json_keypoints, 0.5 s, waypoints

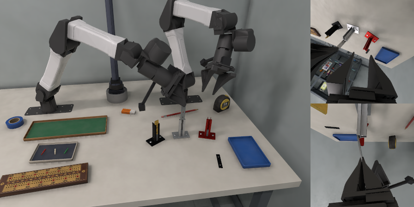R 315 241 138, 12 83 -55, -98 1 -21, 2. L 261 351 154, 46 -33 -82, 13 94 -30, 40. Camera 967 58 548, -85 11 -52, 13 99 -1
{"right": {"points": [300.0, 141.6, 203.9, 325.4, 240.5, 140.0, 304.2, 240.7, 135.4]}, "left": {"points": [205.1, 390.2, 252.6, 264.6, 379.0, 144.8, 256.7, 322.6, 162.9]}}

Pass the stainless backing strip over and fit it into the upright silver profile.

{"right": {"points": [296.7, 146.9, 204.4, 322.5, 243.2, 136.9, 302.6, 243.4, 132.6]}, "left": {"points": [204.9, 390.2, 252.5, 264.4, 379.0, 144.7, 256.6, 322.6, 162.8]}}
